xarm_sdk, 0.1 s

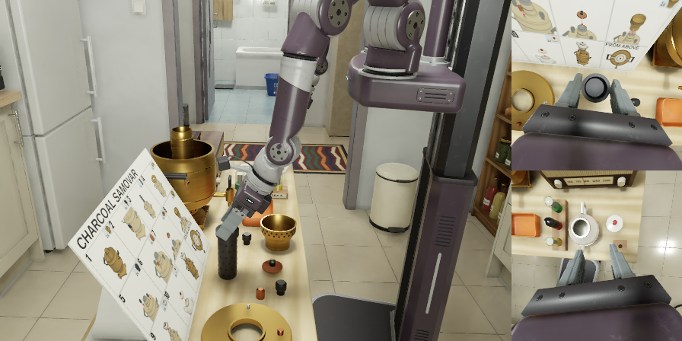R 353 -204 196, 39 22 -90, 42 -91 -4, 46. L 372 425 132, 53 7 -85, 13 -99 0, 52. Base. Camera 122 1208 608, 21 -90 -38, -97 -24 2
right.set_servo_cartesian([352.6, -203.7, 196.5, -177.4, -26.2, 23.7])
right.set_gripper_position(414)
left.set_servo_cartesian([372.5, 424.5, 132.1, 179.9, -32.1, 7.5])
left.set_gripper_position(470)
base.move(0.0, 0.0, 0.0)

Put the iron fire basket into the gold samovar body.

right.set_servo_cartesian([344.7, -246.1, 190.5, -179.5, -28.9, 20.9])
left.set_servo_cartesian([372.4, 424.0, 131.3, 179.8, -31.9, 7.6])
left.set_gripper_position(378)
base.move(0.1, 0.0, 0.0)
